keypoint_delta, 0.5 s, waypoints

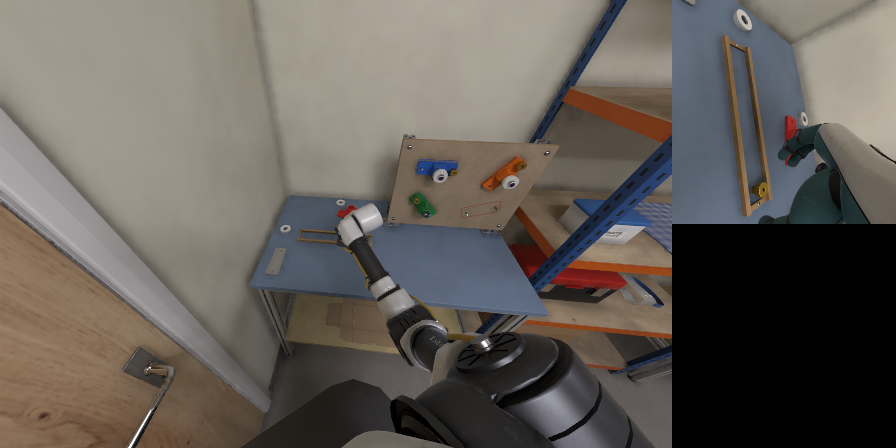R 86 605 615, 34 91 24, -57 -1 82, 62, tips 15 8 124, 23 85 125, 6 86 126, -10 40 66, -21 39 59. Base. Head -30 42. Camera 1544, 0 67 74, 100 0 0

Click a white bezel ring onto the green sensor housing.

R491504521434521450463516476i500500500m500500500r500500500l500500499 B500500500
